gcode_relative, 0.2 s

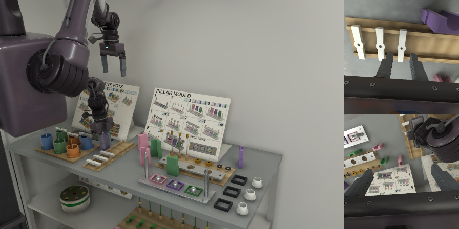R 471 86 421, 0 0 -100, 0 100 0, 110. L 429 146 71, 3 -12 -99, 98 20 0, 31. Base. Camera -325 -970 729, 69 63 -37, 67 -75 -3

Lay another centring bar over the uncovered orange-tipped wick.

T2 G91 G1 X0.3 Y-0.4 Z-3.5
